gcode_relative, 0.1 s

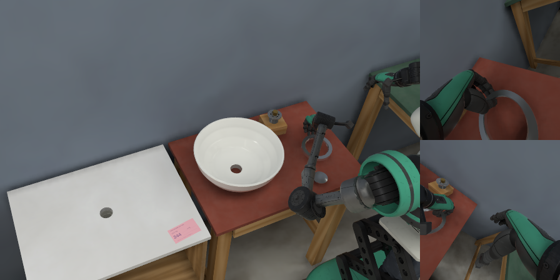R 459 -87 277, 0 0 -100, 100 0 0, 96, tips 15 -12 123, 21 106 124, 4 106 125, -13 107 122, -28 104 102. L 536 79 51, 1 0 -100, -87 50 -1, 9, tips 16 -33 125, 20 -58 125, 5 -56 125, -12 -50 121, -28 -54 109. Base. Camera -468 1090 1470, 60 -31 -74, -41 -91 5

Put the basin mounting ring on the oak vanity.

T2 G91 G1 X1.0 Y12.4 Z18.0 A0.0 B-0.2 C-1.0 S0.0
